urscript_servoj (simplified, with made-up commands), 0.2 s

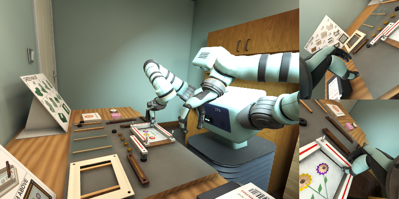R joints 141 47 -105 115 -114 127 -49, 464 -123 869, 3 -1 -100, 1 -100 1, 15, tips 13 25 104, 18 52 105, 3 53 105. L joints 151 90 -101 132 -117 90 -133, 486 199 975, 0 0 -100, -100 0 0, 44, tips 13 -11 104, 18 -68 105, 4 -67 105. Torso joints 86. Base. Camera 783 514 1131, -43 -88 -19, -90 43 5
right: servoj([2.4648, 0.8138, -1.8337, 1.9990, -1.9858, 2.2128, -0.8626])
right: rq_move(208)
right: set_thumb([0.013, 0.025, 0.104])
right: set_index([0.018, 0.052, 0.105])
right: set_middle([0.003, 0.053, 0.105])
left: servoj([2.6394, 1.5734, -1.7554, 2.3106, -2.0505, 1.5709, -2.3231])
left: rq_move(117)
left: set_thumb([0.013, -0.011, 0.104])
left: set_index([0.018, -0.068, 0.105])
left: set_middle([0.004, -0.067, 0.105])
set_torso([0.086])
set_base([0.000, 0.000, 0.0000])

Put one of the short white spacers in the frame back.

right: servoj([2.4591, 0.8123, -1.8350, 1.9974, -1.9889, 2.2083, -0.8587])
right: rq_move(253)
right: set_thumb([0.014, 0.040, 0.099])
right: set_index([0.017, 0.042, 0.102])
right: set_middle([0.003, 0.048, 0.103])
left: rq_move(116)
left: set_middle([0.004, -0.068, 0.105])
set_base([0.000, 0.000, -0.0003])
